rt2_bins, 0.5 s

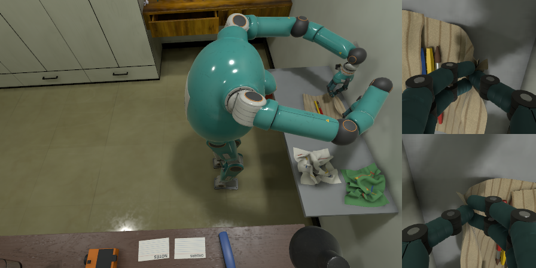R 555 -131 924, 0 0 -100, -100 0 0, 0, tips 0 -4 142, 12 6 145, -12 5 145. L 544 59 911, 0 -2 -100, 100 1 0, 0, tips 0 9 145, 12 -2 145, -12 -3 147. Base. Camera -124 -741 1840, -3 53 -85, 100 -2 -5

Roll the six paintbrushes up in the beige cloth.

0 117 129 142 128 128 128 255 128 128 128 128 128 128 128 128 128 118 129 139 128 128 128 254 128 128 128 128 128 128 128 128 128 128 128 128
